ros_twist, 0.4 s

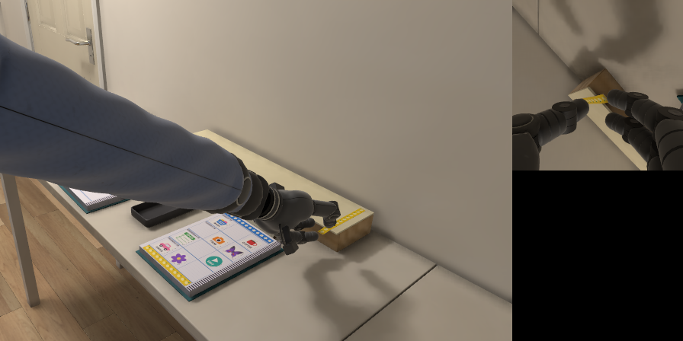R 937 -491 25, 81 13 -57, -51 62 -59, 20, tips 0 -22 176, 15 20 179, -15 21 178. Camera 380 -1062 530, 51 74 -44, 84 -55 5

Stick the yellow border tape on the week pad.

twist: {linear: {x: 0.041, y: 0.006, z: -0.024}, angular: {x: 0.00, y: 0.01, z: 0.00}}
gripper: {position: 0.018}
thumb: {thumb_x: 0.000, thumb_y: 0.005, thumb_z: 0.000}
index: {index_x: 0.000, index_y: -0.008, index_z: -0.001}
middle: {middle_x: 0.000, middle_y: -0.005, middle_z: 0.000}
